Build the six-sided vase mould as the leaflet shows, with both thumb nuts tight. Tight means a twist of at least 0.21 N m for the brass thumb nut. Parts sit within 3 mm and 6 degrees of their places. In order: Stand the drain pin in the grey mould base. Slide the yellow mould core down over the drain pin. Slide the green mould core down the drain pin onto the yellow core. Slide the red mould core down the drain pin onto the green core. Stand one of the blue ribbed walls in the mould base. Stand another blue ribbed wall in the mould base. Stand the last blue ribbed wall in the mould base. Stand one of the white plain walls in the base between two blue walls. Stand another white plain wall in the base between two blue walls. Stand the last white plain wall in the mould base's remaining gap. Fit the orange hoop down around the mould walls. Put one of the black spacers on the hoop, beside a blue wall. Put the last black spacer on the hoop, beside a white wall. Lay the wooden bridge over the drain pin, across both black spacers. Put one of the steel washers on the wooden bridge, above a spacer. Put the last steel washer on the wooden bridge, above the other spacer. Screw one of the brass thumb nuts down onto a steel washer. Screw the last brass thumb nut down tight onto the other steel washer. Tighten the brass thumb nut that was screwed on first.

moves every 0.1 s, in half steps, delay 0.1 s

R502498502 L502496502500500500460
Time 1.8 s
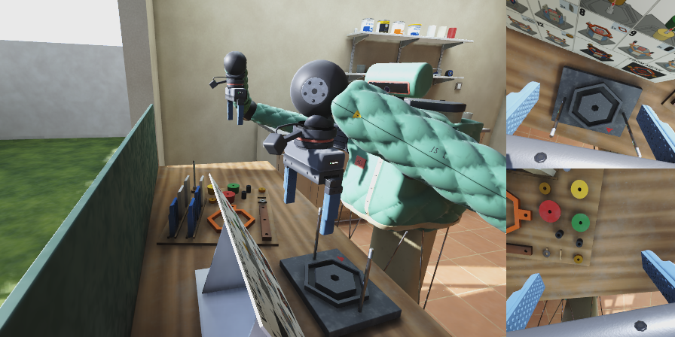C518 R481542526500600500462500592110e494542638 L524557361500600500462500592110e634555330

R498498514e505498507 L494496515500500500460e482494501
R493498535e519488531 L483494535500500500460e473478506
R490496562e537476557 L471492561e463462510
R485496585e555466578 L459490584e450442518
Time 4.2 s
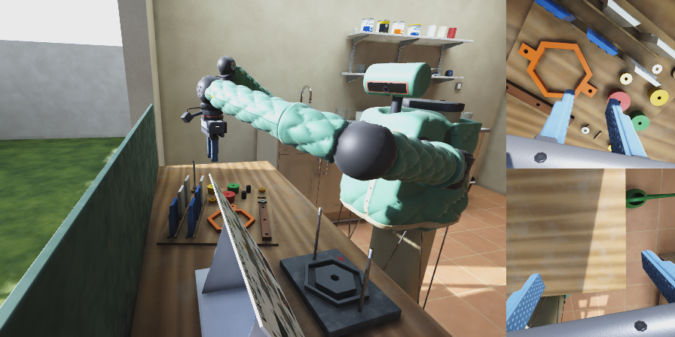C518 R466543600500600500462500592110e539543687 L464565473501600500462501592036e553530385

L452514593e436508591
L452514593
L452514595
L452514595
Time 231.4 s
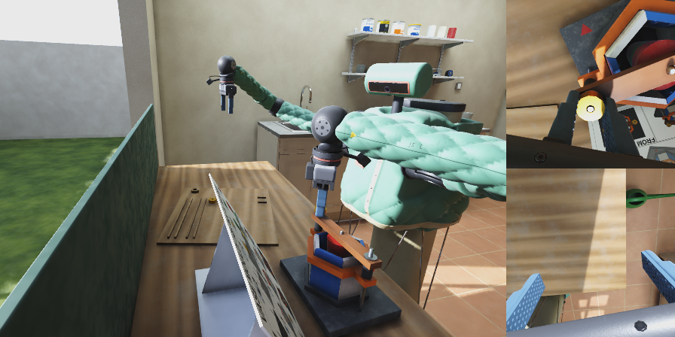C518 R467542600500600500462500592110e539543687 L543578405500600500460500408027e645536331

L504498499500502500500
hold
hold
L502498500500498500514
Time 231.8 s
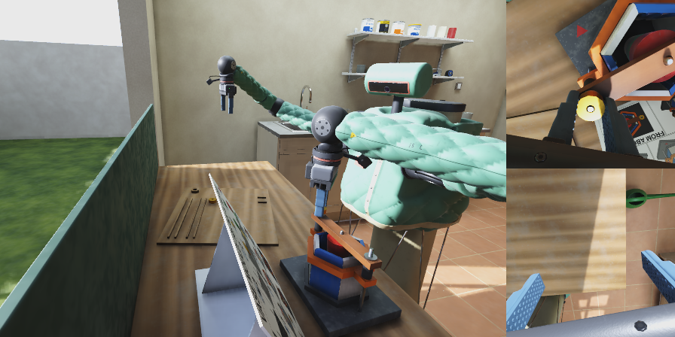C518 R467542600500600500462500592110e539543687 L543578405500600500459500409027e645536331

L502498500500498500511
hold
L502498500500500500500
L504494499
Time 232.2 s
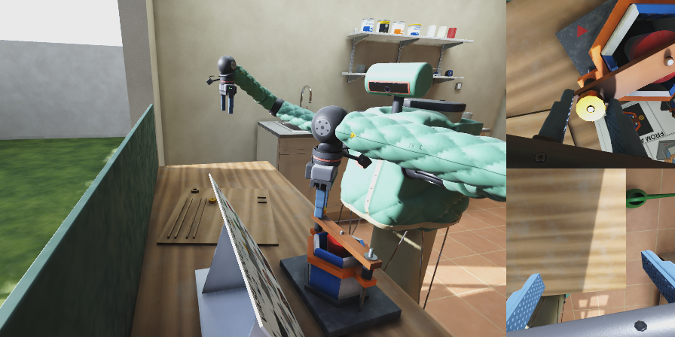C518 R467542600500600500462500592110e539543687 L543578405500600500460500408038e644536331

L504474499
L500454500
L491452509500492500500e477474508
L483462521500484500506e463468512
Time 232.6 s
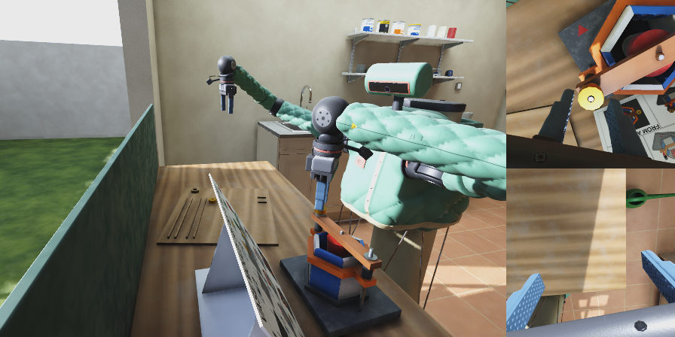C518 R467542600500600500462500592110e539543687 L541569406500600500464500407038e643533332

L476482528500474500500
L472502531500466500500
L472510529500464500500
L472510531500462500500
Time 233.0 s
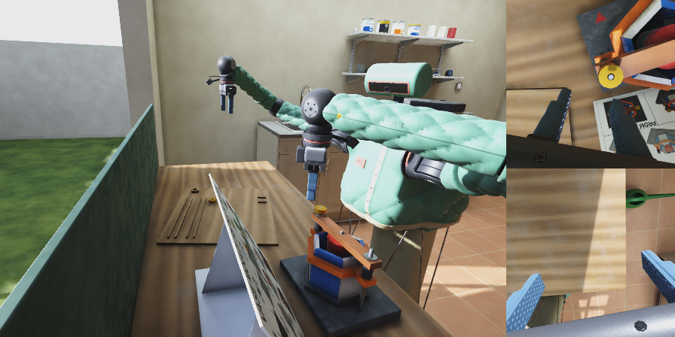C518 R466542600500600500462500592110e538543687 L536569412500600499484500401044e634529334

L473510533500462502500e452484514
L473510533500462502500e452482516
L473510533500462500500e450486516
L473512533500464500500e450490516
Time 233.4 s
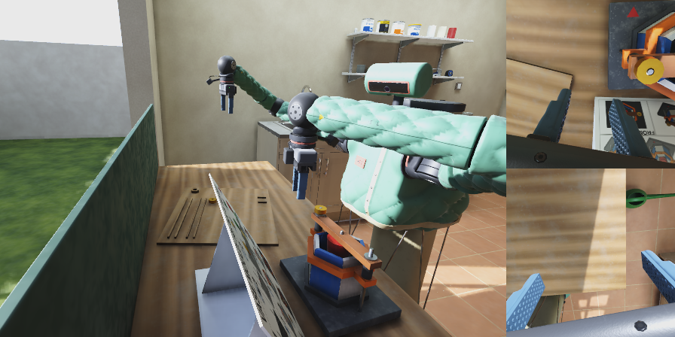C518 R467542600500600500462500592110e539543687 L528573421500600499517499402044e624525338

L471512531500464502500e450490518
L471510531500462502500e450490518
L472510531500462500500e451486520
L473510533500464500500
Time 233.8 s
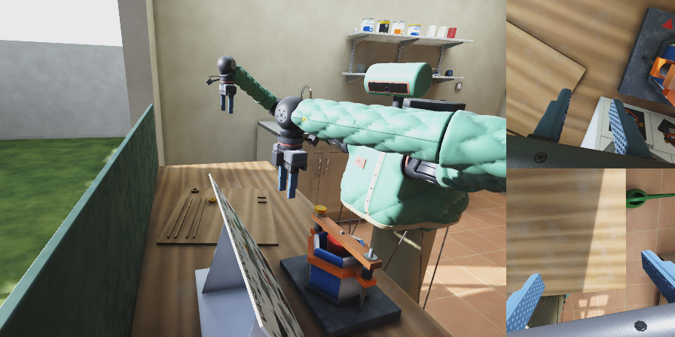C518 R467542600500600500462500592110e539543687 L522575427500600499541499409044e615522342

L473510533500464502500
L472510531500462502500
L472510531500462500500
L472510531500464500500e451488526
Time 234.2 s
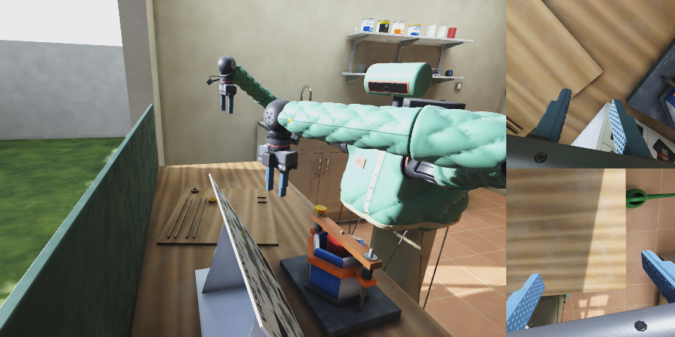C518 R467542600500600500462500592110e539543687 L515578435500600499566499425044e605519346

L473512533500464502500e452488528
L473510533500464502500e452492528
L473510533500462500500e450494528
L472510531500462500500e452492530
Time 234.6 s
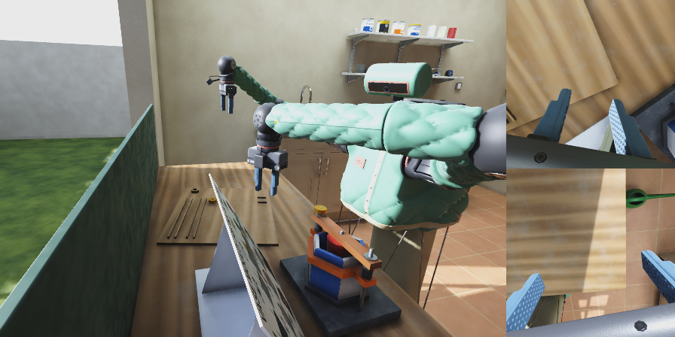C518 R467542600500600500462500592110e539543687 L508581443501600499586499449044e597516352

L471510533500462502500e452492530
L471510531500464502500e452496530
L472510531500464500500e452496532
L473512533502462500500e453496534
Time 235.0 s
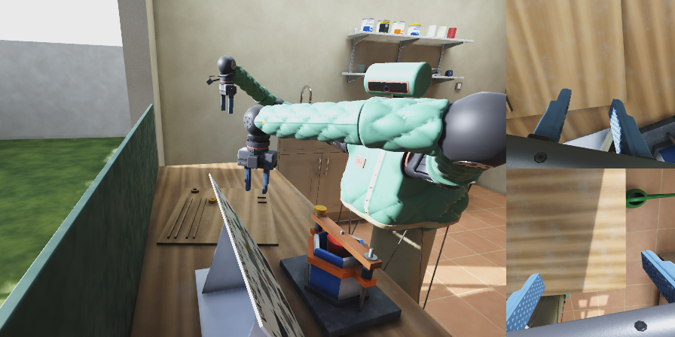C518 R467542600500600500462500592110e539543687 L502584449501600499596499472044e588514358

L471510533500462502500
L472508531500464502500
L473510533500462500500
L472510531500462500500e456494539
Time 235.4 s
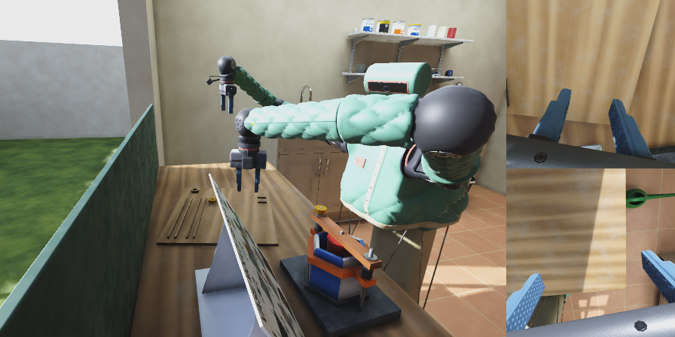C518 R467542600500600500462500592110e539543687 L494587458501600500600499505044e580512365

L473510533500464502500
L473510533500464502500
L472510531500462500500
L472510531500462500500e458498541
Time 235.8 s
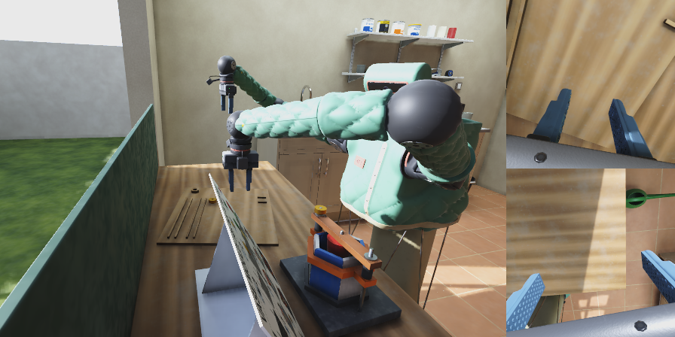C518 R467542600500600500462500592110e538543687 L488590464501600500596500530044e572510373

L472510531500464502500e460498541
L473508533500464502500e460502541
L473510533500462500500e458502543
L471510531500462500500e458504543
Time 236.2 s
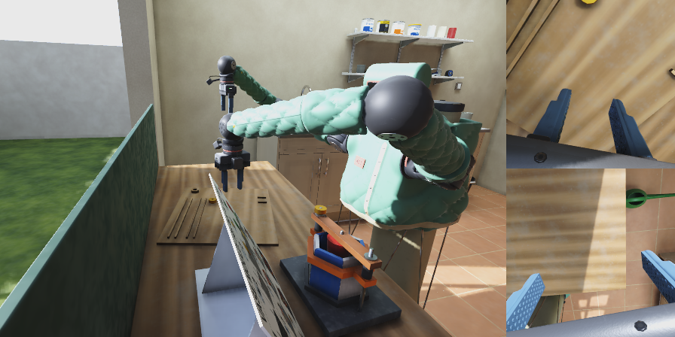C518 R467542600500600500462500592110e538543687 L481593472501600499581500559044e565508381

L471510533500464502500e460504543
L473510533500464502500e463504544
L472510531500464500500e463506544
L472510531500464500500e461508547
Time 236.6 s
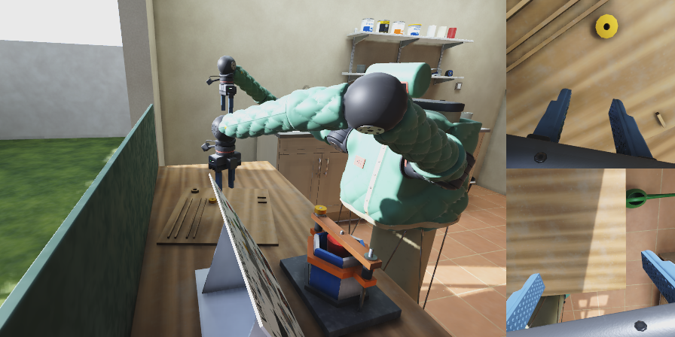C518 R467542600500600500462500592110e538543687 L474596480501600500562500579044e559508390

L471510533500462502500e463508546
L473510533500462502500e463508548
L472508531500464500500e465510548
L472508531500464500500e465510548
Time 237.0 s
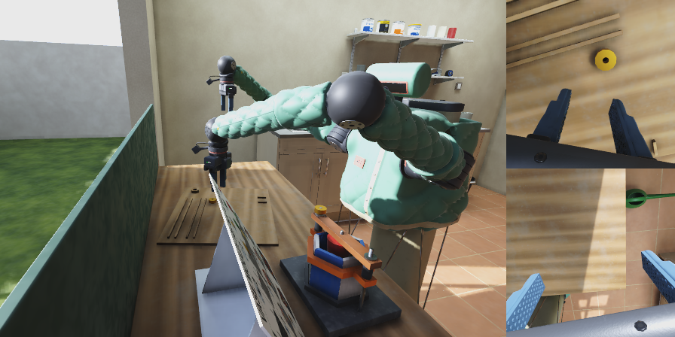C518 R467542600500600500462500592110e538543687 L467599487501600500537500593044e553507399

L474510528500466502500e467512546
L478508526500470502500e472512541
L490504514502482502500e478514528
hold
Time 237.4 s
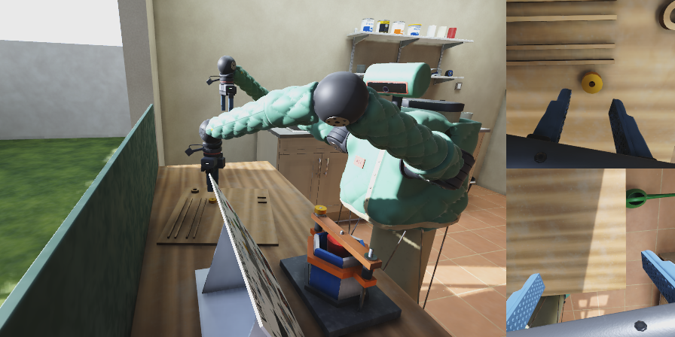C518 R466542600500600500462500592110e538543687 L463601492500600500520500598044e549507406

L504496497500500500500
hold
L502496500
L502500500
